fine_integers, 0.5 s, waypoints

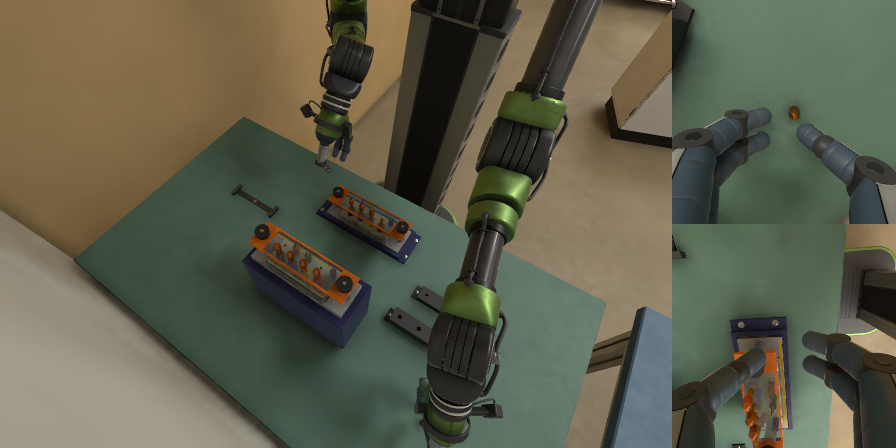R 358 -83 128, 0 0 -100, -100 -2 0, 30, tips 0 -24 146, 12 23 146, -12 23 147. L 708 359 53, -1 -1 -100, 88 48 -1, 21, tips 0 19 146, 12 -19 147, -12 -19 147. Base. Camera 825 255 763, -43 -31 -85, -56 83 -2
35772,-8254,12759,-22449,21977,31,2998,0,-2386,14556,1151,2342,14620,-1151,2301,14679,70783,35882,5344,-15994,-26975,150,2094,0,1943,14571,1152,-1870,14675,-1151,-1851,14666,0,0,0

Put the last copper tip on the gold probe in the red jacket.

35735,-8284,12772,-22444,21971,38,3018,0,-2394,14552,1151,2389,14618,-1152,2370,14677,72018,36787,4131,-15872,-27097,35,2145,0,1948,14567,1152,-1864,14681,-1152,-1884,14670,-4,2,4
